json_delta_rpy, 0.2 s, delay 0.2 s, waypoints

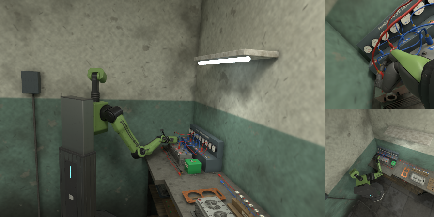R 686 -344 913, 87 40 -30, 42 -91 0, 2, tips 19 34 106, 18 57 108, 7 46 62, -10 44 55. Base. Camera -1030 -1221 1513, 85 50 -16, 51 -86 5

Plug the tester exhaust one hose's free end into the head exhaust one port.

{"arm": {"position": {"x": -0.1, "y": 0.7, "z": -3.9}, "rotation": {"roll": -0.3, "pitch": 0.3, "yaw": 0.1}, "grip": 0.00, "thumb": {"thumb_x": -0.8, "thumb_y": 9.2, "thumb_z": -5.0}, "index": {"index_x": 2.1, "index_y": -10.4, "index_z": -6.3}, "middle": {"middle_x": 0.0, "middle_y": 0.0, "middle_z": -0.6}, "ring": {"ring_x": 0.1, "ring_y": -0.3, "ring_z": -0.7}}, "base": {"forward": -0.1, "left": 0.0, "turn_left": 0.0}}
